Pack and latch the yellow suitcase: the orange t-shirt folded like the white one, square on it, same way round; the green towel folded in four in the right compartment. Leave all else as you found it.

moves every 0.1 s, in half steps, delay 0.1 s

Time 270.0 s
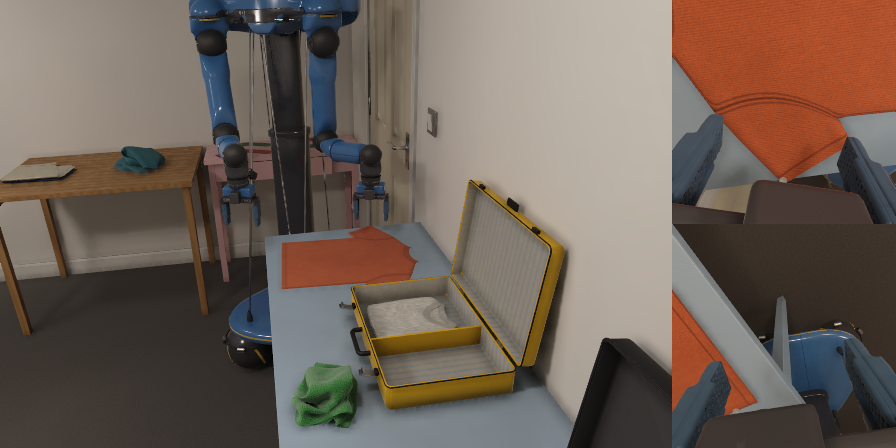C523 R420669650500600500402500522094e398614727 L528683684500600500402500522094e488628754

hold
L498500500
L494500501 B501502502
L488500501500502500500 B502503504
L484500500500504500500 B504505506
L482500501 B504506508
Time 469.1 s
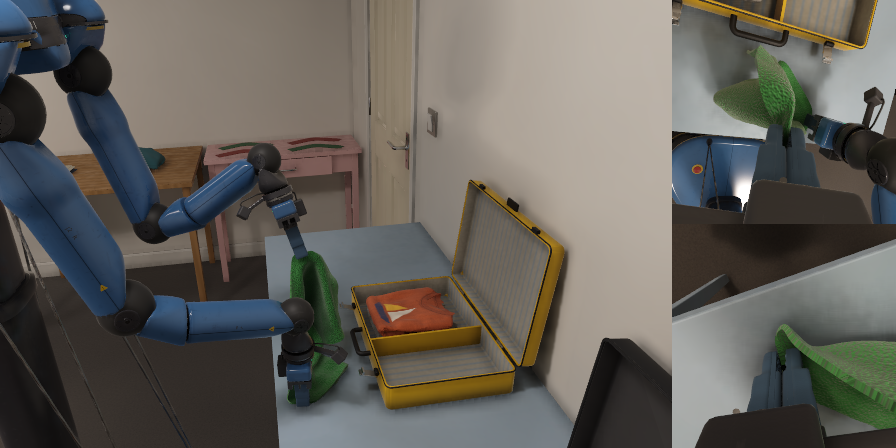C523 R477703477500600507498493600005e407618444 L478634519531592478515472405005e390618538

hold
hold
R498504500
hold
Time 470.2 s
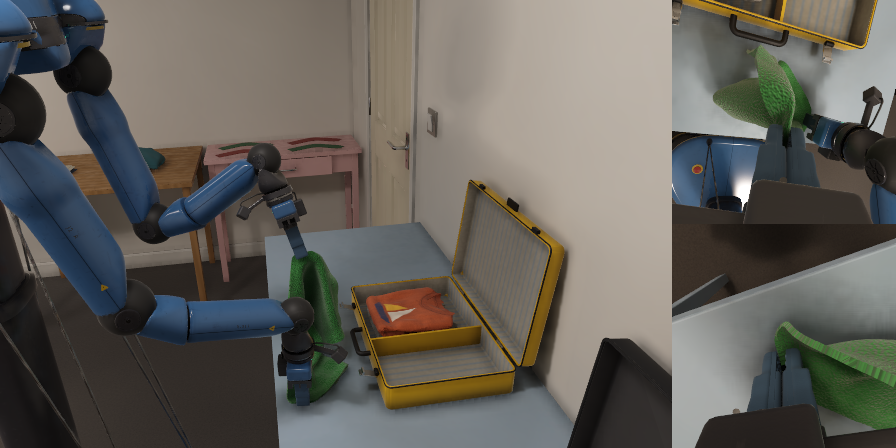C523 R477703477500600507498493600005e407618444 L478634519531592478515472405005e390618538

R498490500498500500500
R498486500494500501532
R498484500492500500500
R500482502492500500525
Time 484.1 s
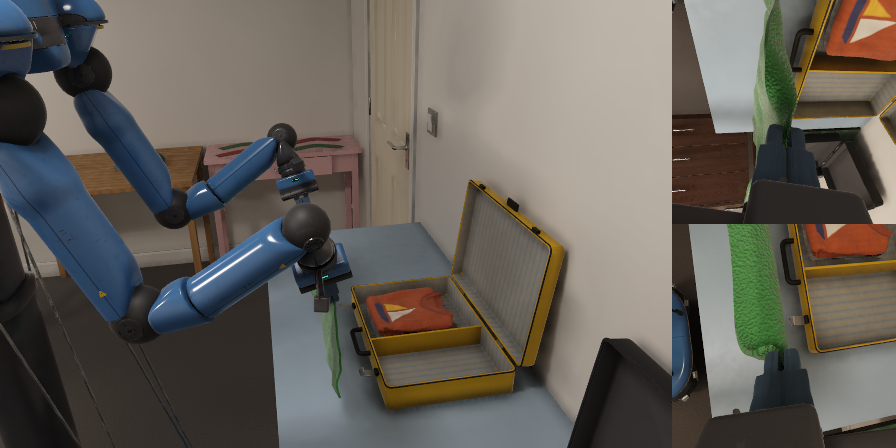C523 R495629465513584552596476515003e416615434 L482629549528585455596476515005e398615552

R500498492500500502500 L498500509498498500500
L498500507
R501500496500502500500
hold
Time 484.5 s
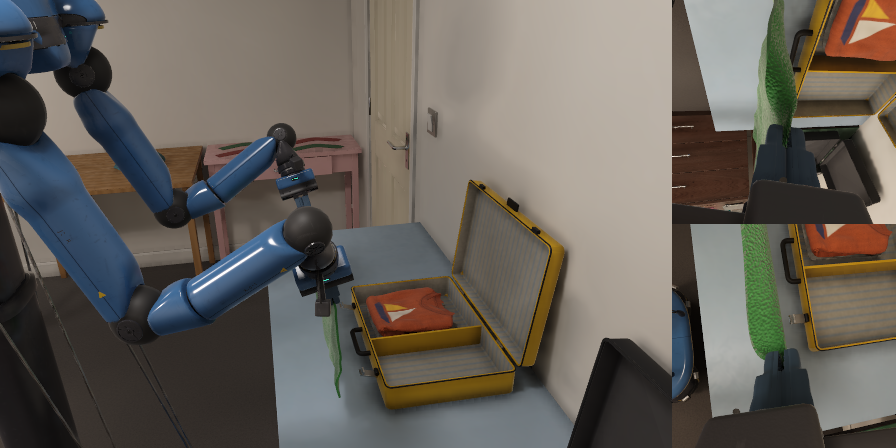C523 R496628463512584553596476515003e417615433 L482629550529584453596476515005e398615552

R500500498
hold
hold
B499502500
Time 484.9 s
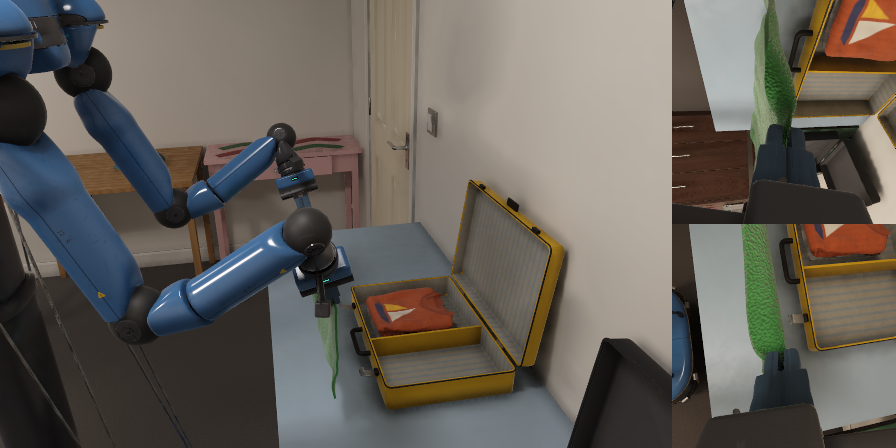C523 R496629463513584553596476514003e417615433 L482629550529584453596476515005e398615552

B499507500
B499513500
B499519500
B499524500
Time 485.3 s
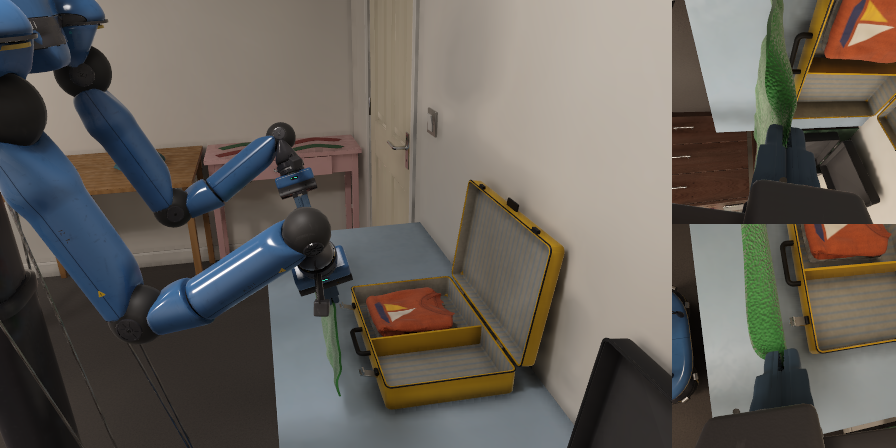C523 R495629465513583554596476514003e416615436 L481628552529584454596476515005e397615555

B498529500
B498534500
B498539499
B497543499
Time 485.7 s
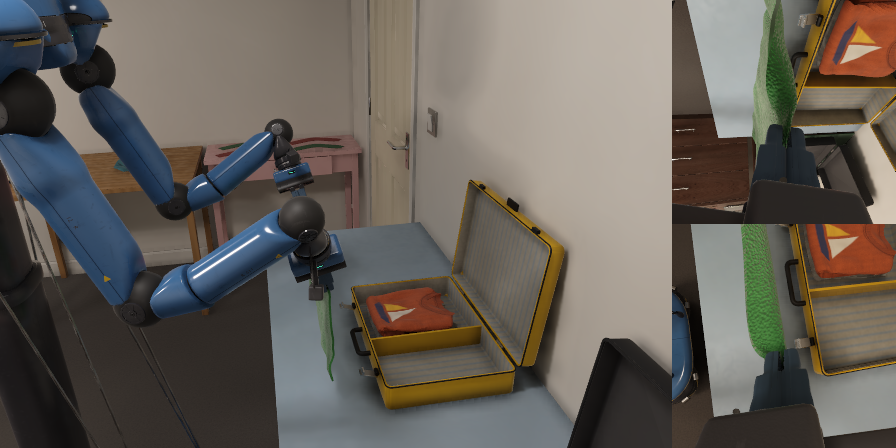C523 R492629478513584553596476514003e413615448 L479629565529584453596476515005e394615567

B497546500
L499500504 B497549500
B497552500
B496555500
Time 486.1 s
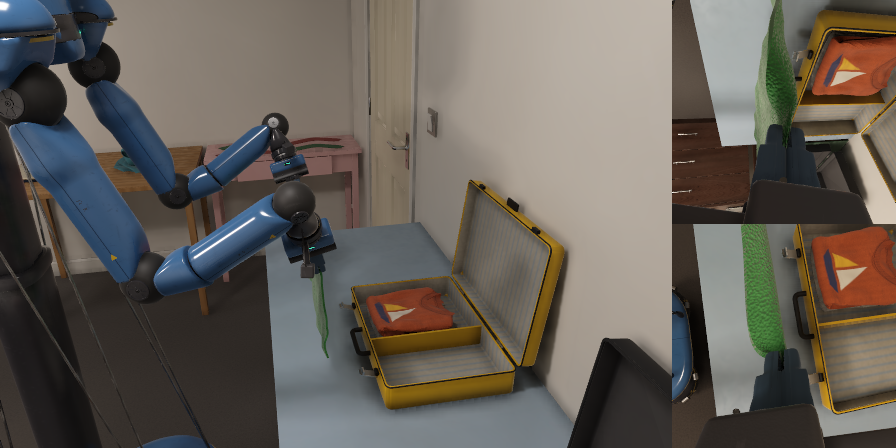C523 R488629498513584553596476514003e409615468 L474629585529584453596476515005e390615587

B496557500
B496559499
B496560499
B496560500
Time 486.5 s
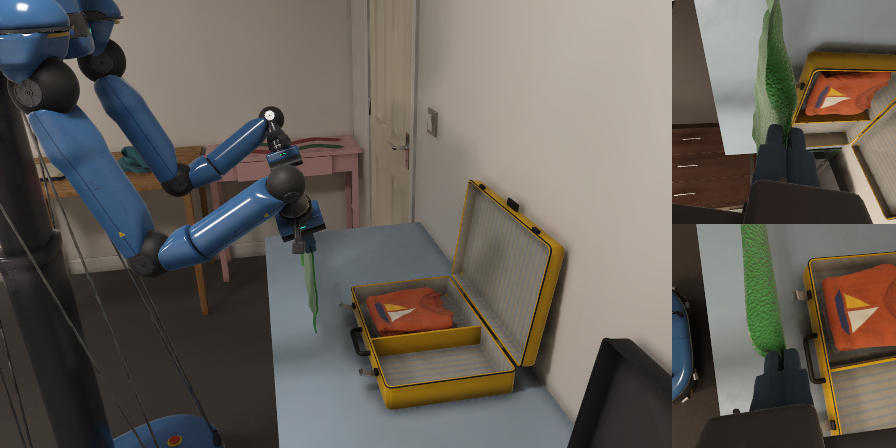C523 R482629522513584553596476514003e403615493 L469629610529584453596476515005e385615612

B496559500
B496558500
B497557499
B497555499
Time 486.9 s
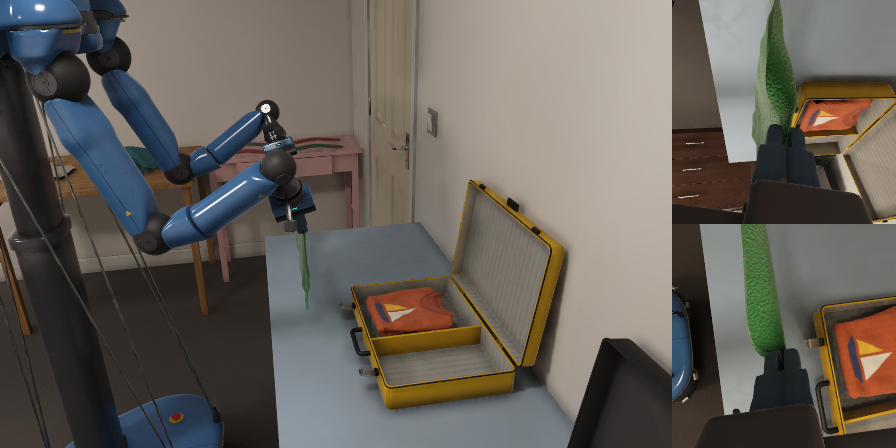C523 R476629549513584553596476514003e397615519 L463629636529584453596476515005e379615638

B497553500
B496550500
B497547500
B497543500
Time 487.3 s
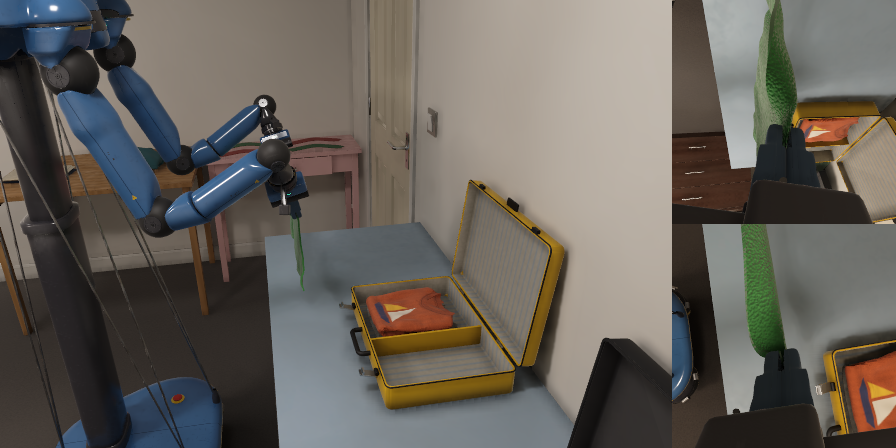C523 R471629572513584553596476514003e392615542 L458629660528584453596476515005e374615662

B497539500
B498534499
B499529499
B499524500
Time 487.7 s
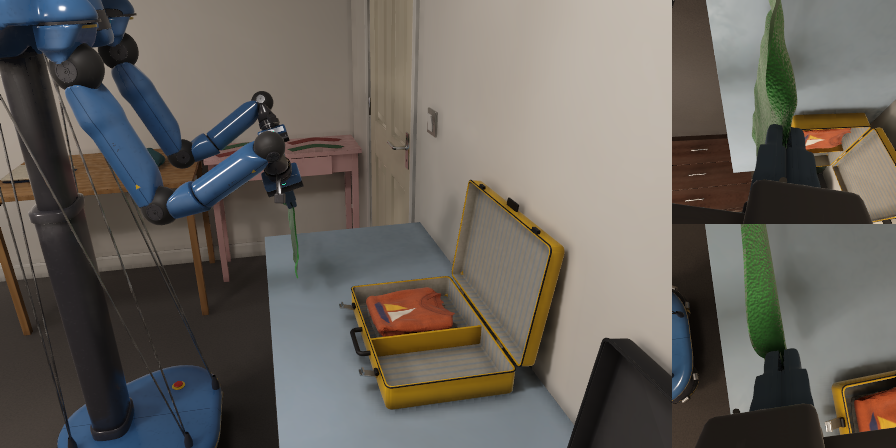C523 R467628589513584553596476514003e388615560 L454629677529584453596476515005e370615679

B498519500
B499514500
B499508500
hold
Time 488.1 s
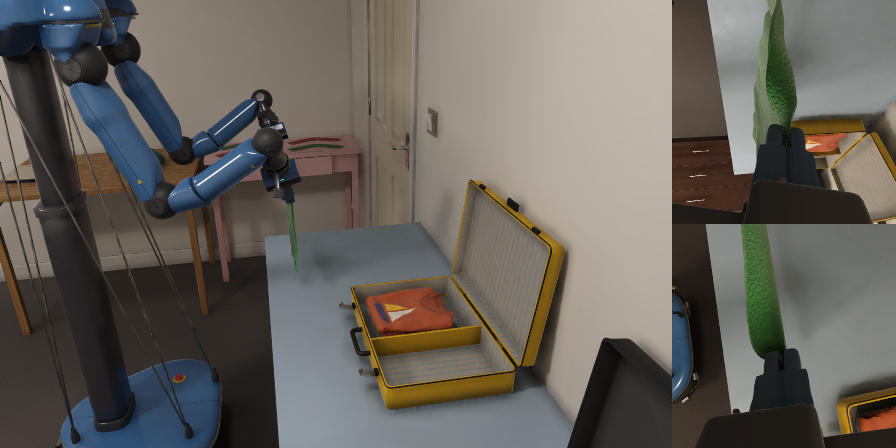C523 R465629598513584553596476514003e386615568 L452629686528584453596476515005e368615688

hold
hold
hold
hold
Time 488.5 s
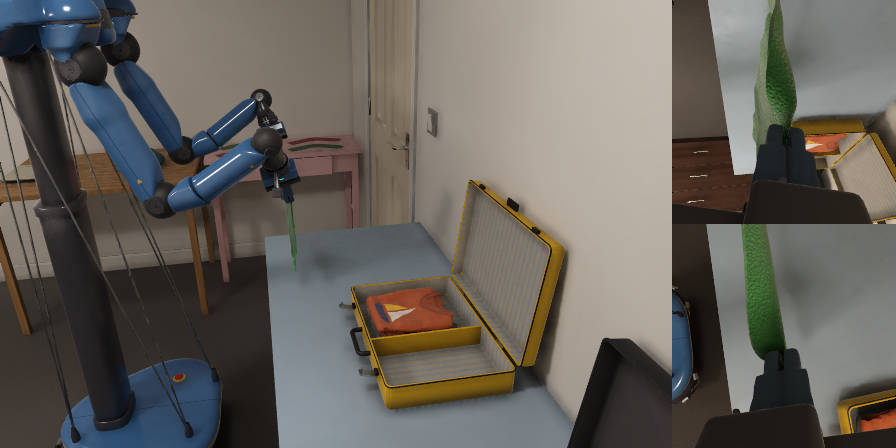C523 R465629598513584553596476514003e386615569 L452629685528584453596476515005e368615688

hold
hold
hold
hold
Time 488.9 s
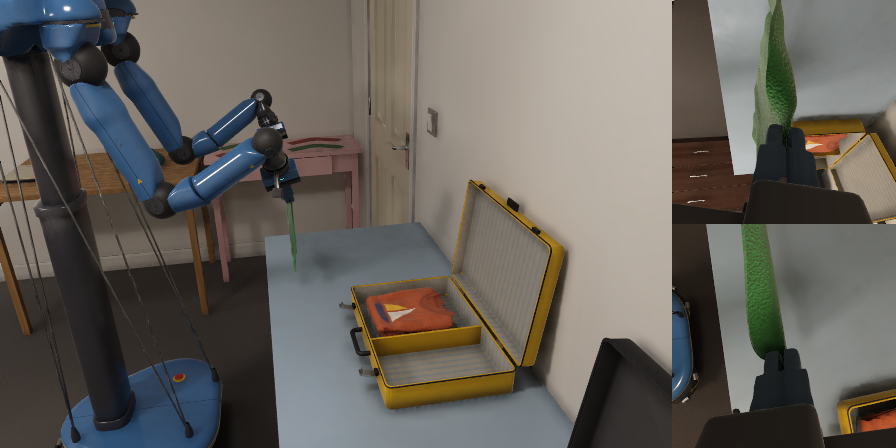C523 R465629598513584553596476514003e386615569 L452629686528584453596476515005e368615688

R500500498500500500500 L500498498
hold
hold
hold
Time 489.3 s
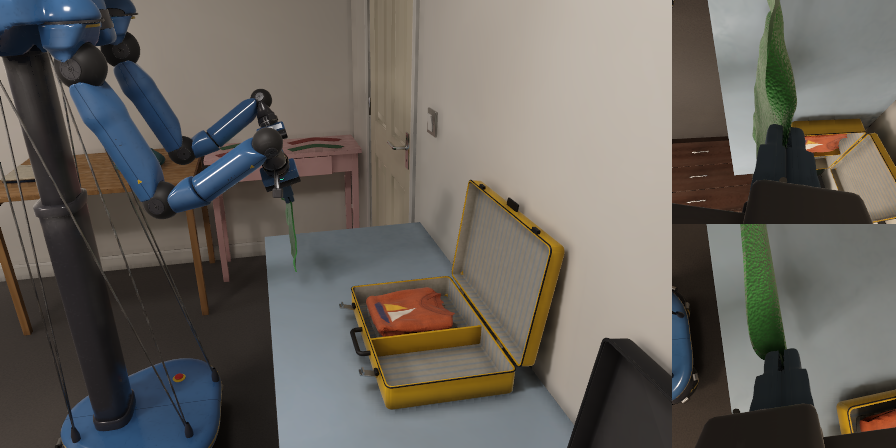C523 R465629598513584553596476514003e386615569 L452629685528584453596476515005e368615688

hold
hold
L500500500
hold
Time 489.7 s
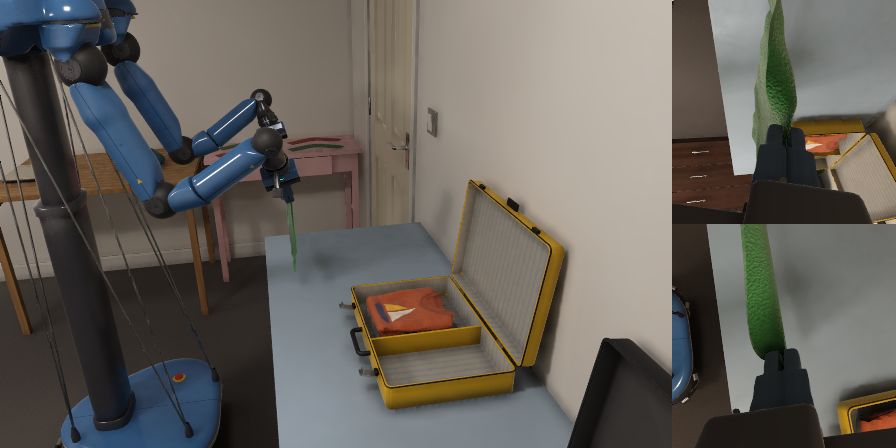C523 R465629598513584553596476514003e386615569 L452629686528584453596476515005e368615688

hold
hold
R500508500e500510500 L499508502e500510502
R500526498e500526500 L499526502e500526502
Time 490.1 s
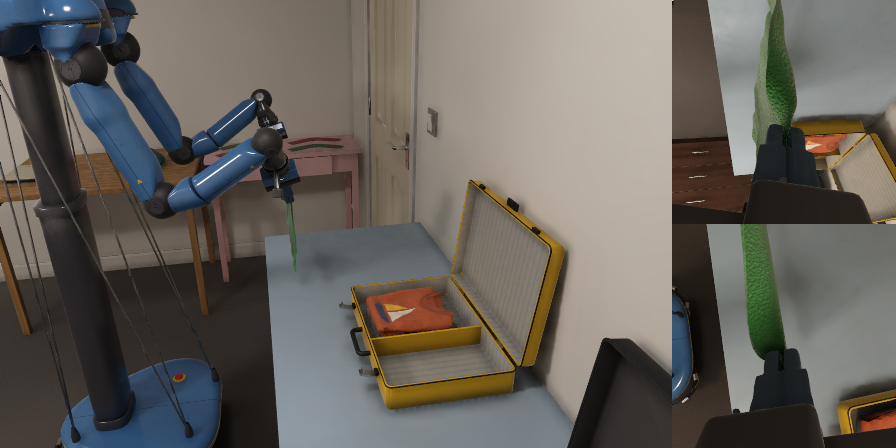C523 R465629598513584553596476514003e386615569 L452629686528584453596476515005e368615688

R500540498e500538500 L500540500e500538500
R501544498e498542500 L500544500e498542500
R502542500e500540500 L500542502500500500500e500540500
R500532500e502538500 L500530502e502538501
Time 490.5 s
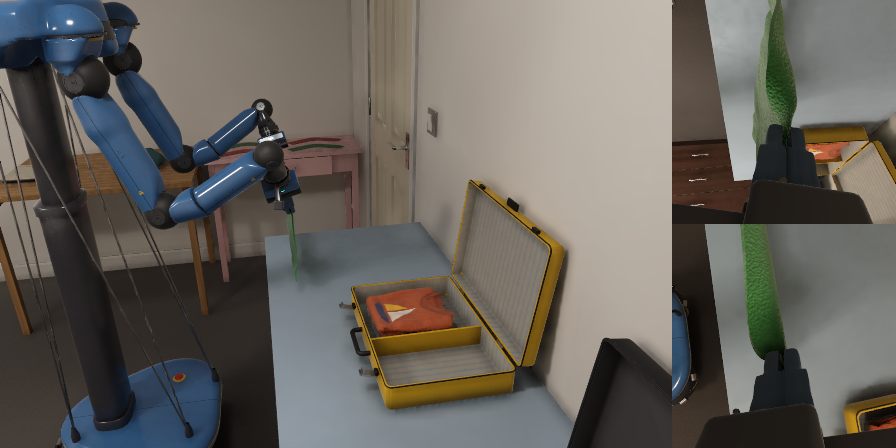C523 R465638598513584553596476514003e385622569 L452638686528584453596476515005e368622688

Re504522499 L498514500e504522501
R500500498 L498502500
hold
hold
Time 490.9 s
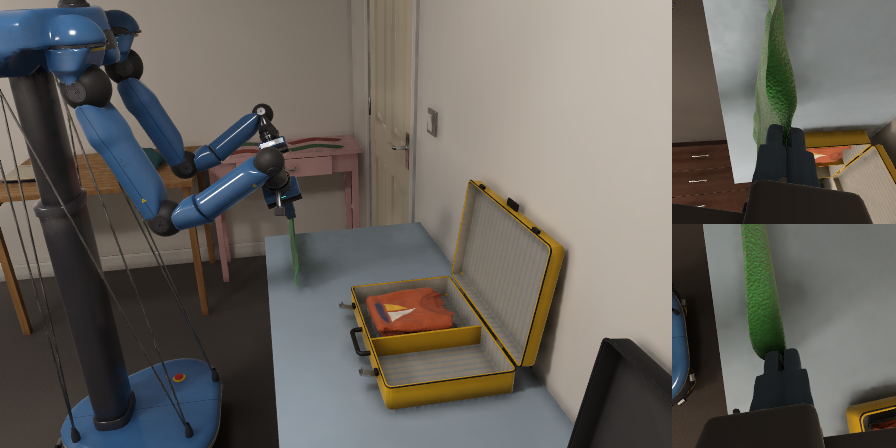C523 R465641598513584553596476514003e386628569 L452641686528584453596476515005e368627688

hold
hold
hold
hold
hold
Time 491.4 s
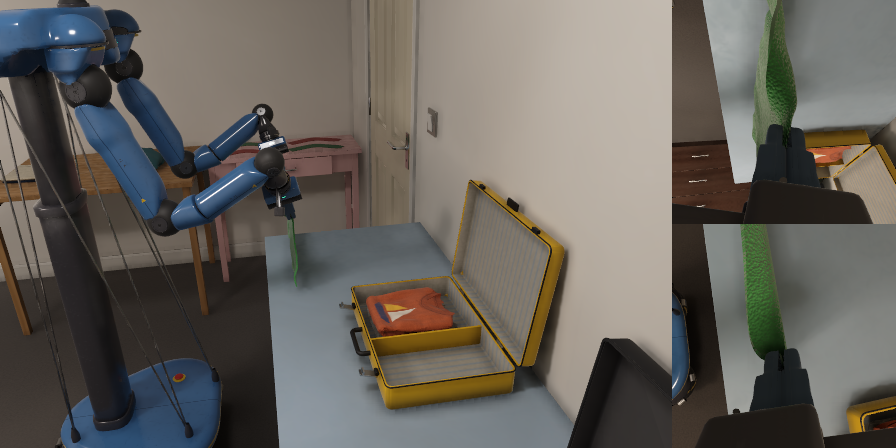C523 R465641598513584553596476514003e386627569 L452641686528584453596476515005e368627688

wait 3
R504504501 L505504503500498502500
R509512504499500502500 L509510504501498504500
R516518504497500505500 L513516503501500504500
R522520505497500505500 L517522504500500506500
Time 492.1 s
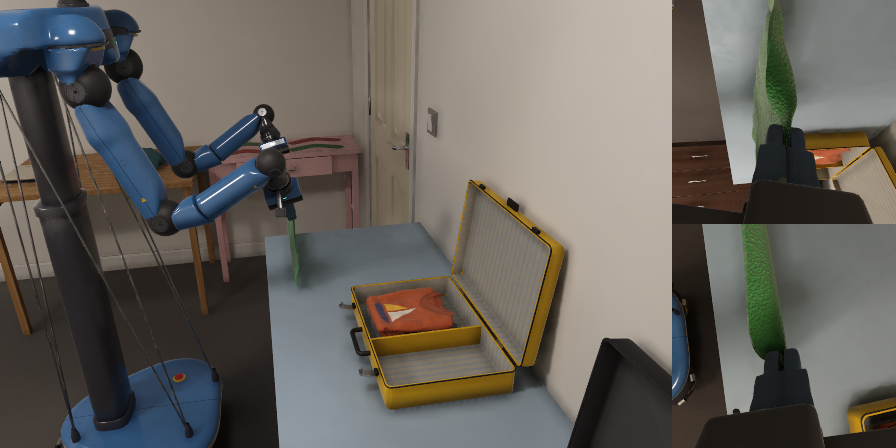C523 R466642599512584553596477514003e387627569 L453642686528584453596477515005e369627688

R524522504 L522522505
R524522504499500502500 L524522504500498502500
R523522502499500502500 L522522505500498502500
R523520502499500502500 L522520505501500504500
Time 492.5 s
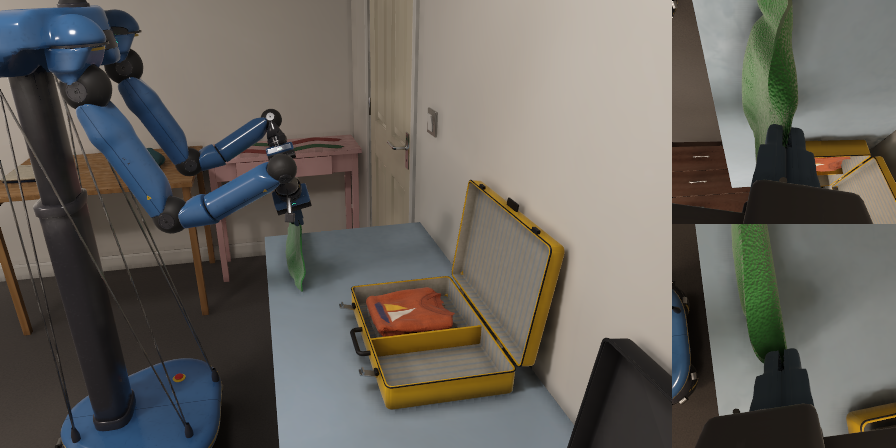C523 R471648600509585552597480515003e391626570 L458647687525585453597480515005e372626689

R523522502499500502500 L524520504
R525522502 L526522504500500502500
R525520502 L526522504
R523520502499500502500 L524522504500498502500
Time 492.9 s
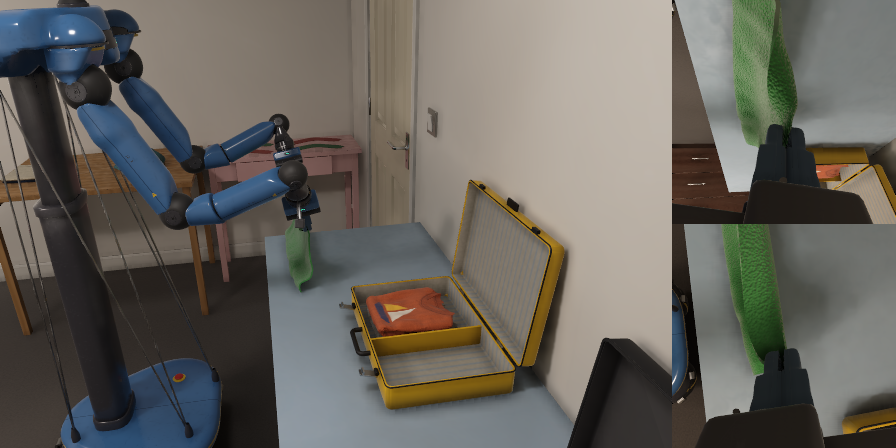C523 R477653601508585552597482515003e395623570 L463652687523585453597482515005e377623690

R523520502 L524520506
R523522502 L524520506500500502500
R526520504500502500500 L524520504
R526520504 L524520504
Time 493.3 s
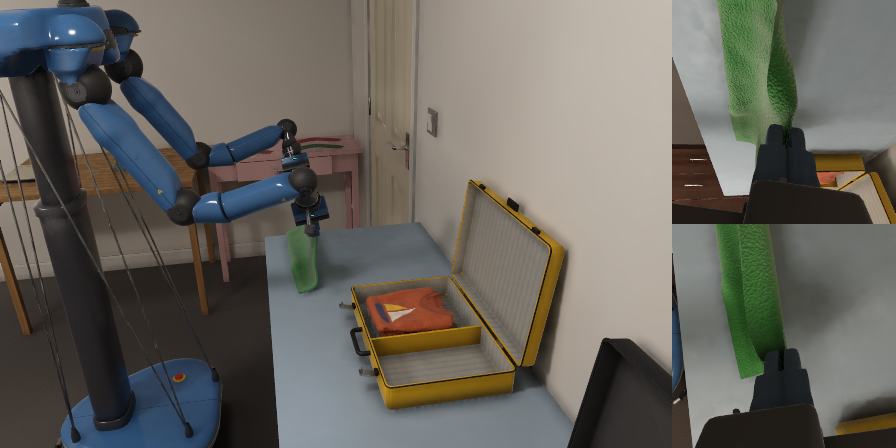C523 R482658601507585551597483516003e400621570 L469657688522585453597483515005e381621691

R525520502 L524520504
R523520502498500500500 L524520504
R525520502 L524520504500498502500
R525520502 L524520504
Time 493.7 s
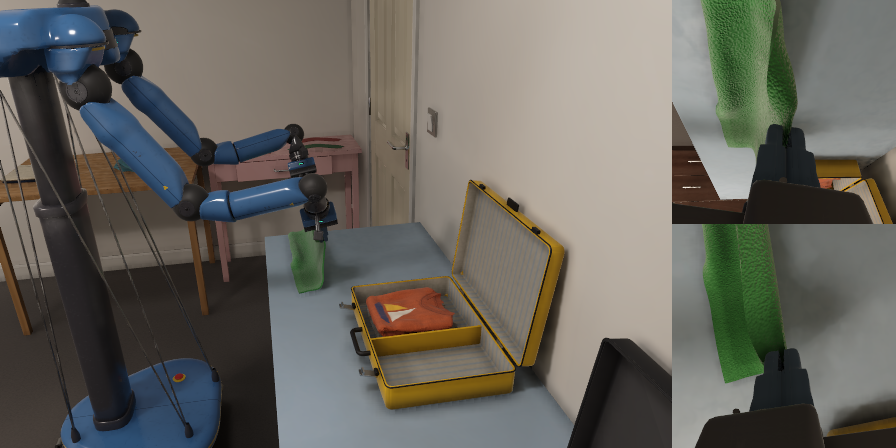C523 R488662602506586551597484515003e404618571 L474662689522585453597484515005e386618692

R524520504 L524522506
R524522504 L524522506500500500500
R523522502 L524520504
R523522502 L524520504
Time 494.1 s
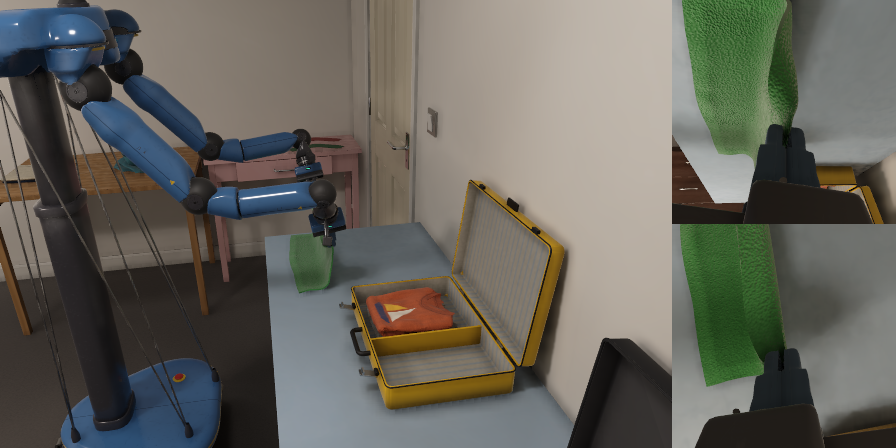C523 R494667603506586551597484515003e410613571 L480667690521586453598484515005e391613694

R523522502 L522522505
R525520502 L524522504
R525520502 L524522504
R523520502 L524520506
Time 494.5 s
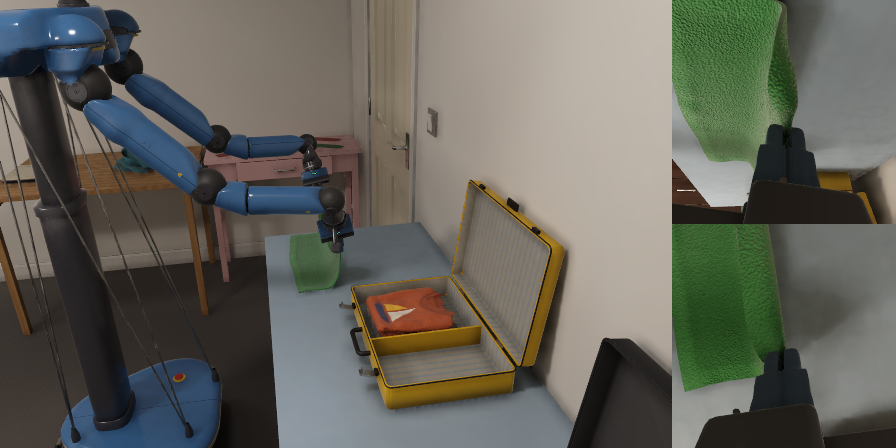C523 R499673604506586551597484515003e417607572 L485673691521585452598484515005e398607695

R519518501 L518516506
R512512499 L511510503
hold
hold
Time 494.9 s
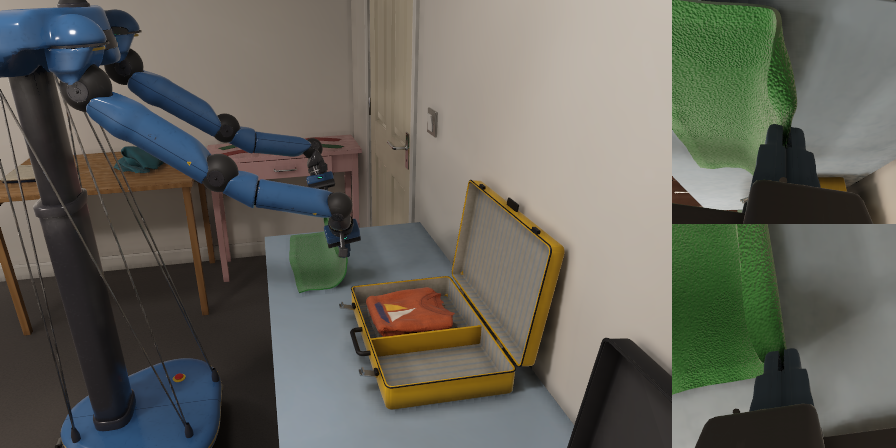C523 R503677605506586551597484515003e424599572 L490677692521585453598484515005e405598697

R498498499500500502500
hold
hold
hold
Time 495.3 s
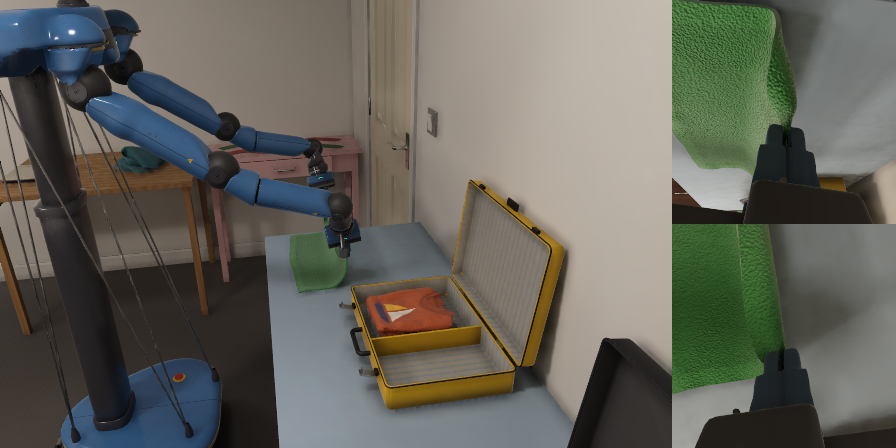C523 R503677605506585552598484515003e425597572 L490676692521586453598484515005e405598697

hold
hold
hold
hold
R496500499499502496500 L494500501501500498500
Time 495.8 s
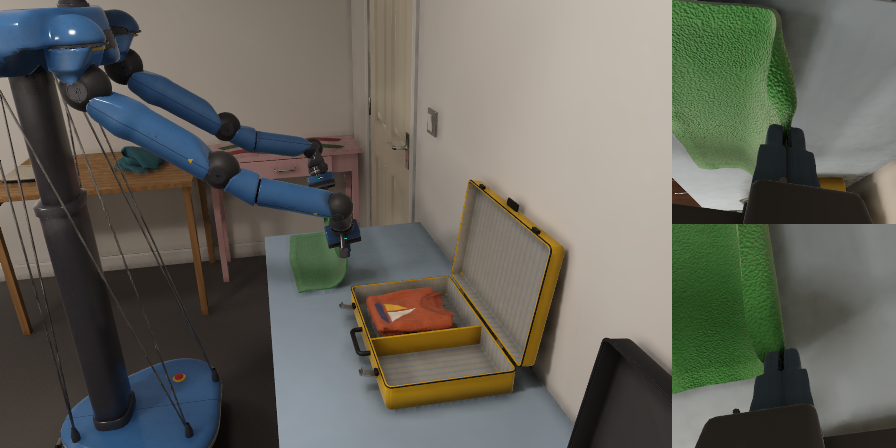C523 R503677605506585552598484515003e425597572 L490676692521586453598484515005e405598697

R487500499500502494500 L485502500500500494500
R477502498502500491500 L477502498500500492500
R472502497501500489500 L473502499501500489500
R470504497501500487500 L470502497503500489500
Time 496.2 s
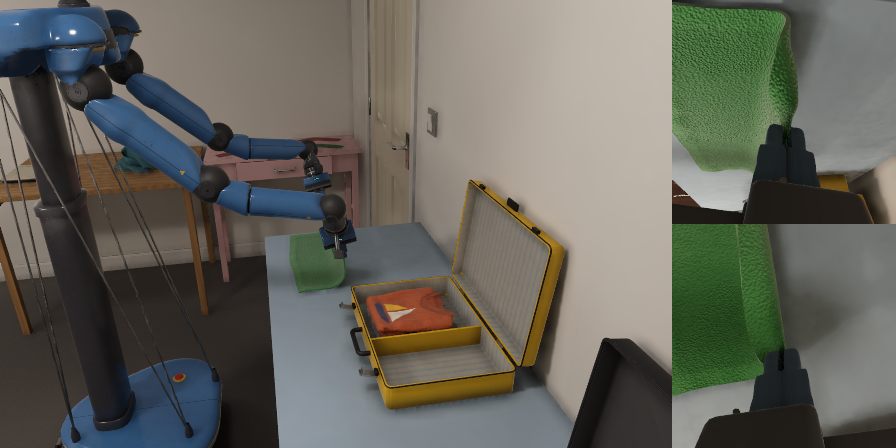C523 R500677604510585552597479515003e418606572 L486677691526585453597479515005e399606696

R473504499501500487500 L470504497503500487500
R473504499501500487500 L473506499503498487500
R473506499500500485500 L475508498503498489500
R474510496500502485500 L475510498503500489500
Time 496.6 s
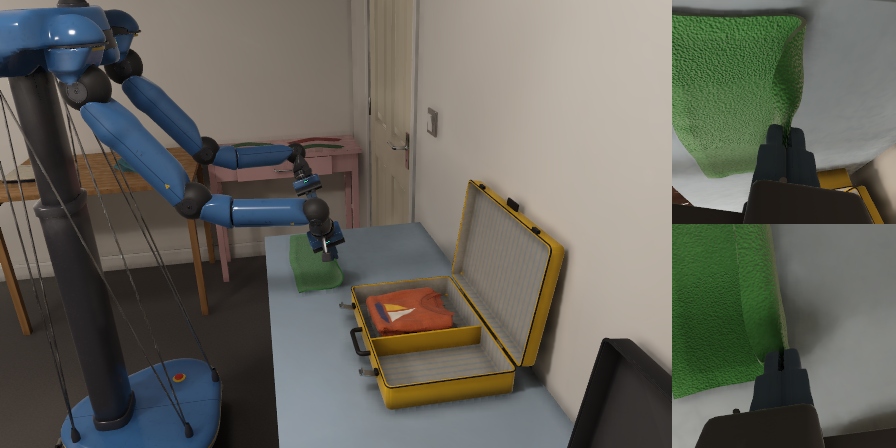C523 R494678604519583553594470515003e405617571 L480678691534583455594470515005e386617693

R474512496499502488500 L473510499505500486500
R475512498498502486500 L473512499505498486500
R475512498498500486500 L475514500505498486500
R475514498500500485500 L475514500505498486500
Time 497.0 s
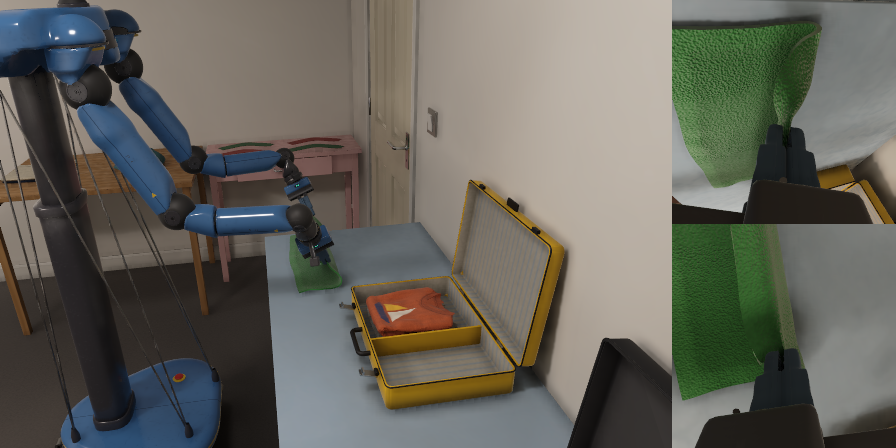C523 R488681604528581552591460514003e393624571 L474681690542581458591461514005e376624690

R477516498500502485500 L475514498505498486500
R477516498500502485500 L477514498504498484500
R477514498500502484500 L479514499504498484500
R479516497500502484500 L477516500504498484500
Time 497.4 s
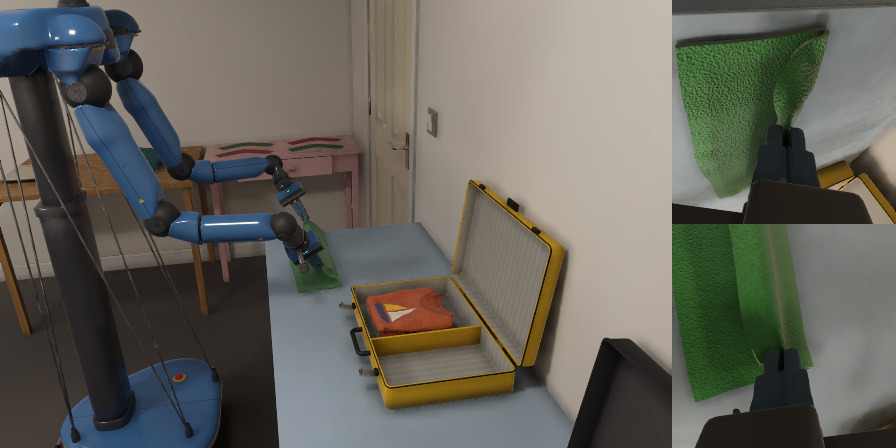C523 R483684603537577552586450513003e383629571 L469684690551577461586450514005e365629687

R479518497498502486500 L477518500504498484500
R481518497498502486500 L479520499505498486500
R481520497500502484500 L481518499507498486500
R483520496500500484500 L483520498506498484500
